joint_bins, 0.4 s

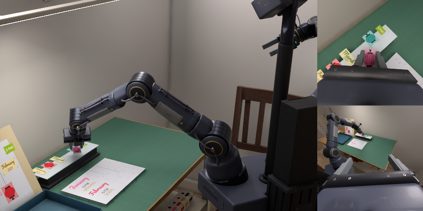R joints -8 -19 -15 95 36 86 103, 326 -201 504, 32 83 -47, 93 -36 0, 110. L joints 50 40 -2 67 30 44 98, 517 620 104, 58 -8 -81, -14 -99 -1, 33. Torso joints 509. Base. Camera -1284 1041 984, 85 -38 -35, -40 -91 2

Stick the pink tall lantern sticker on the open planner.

128 128 128 128 128 128 128 255 148 139 146 103 111 204 51 53 128 128 128 128
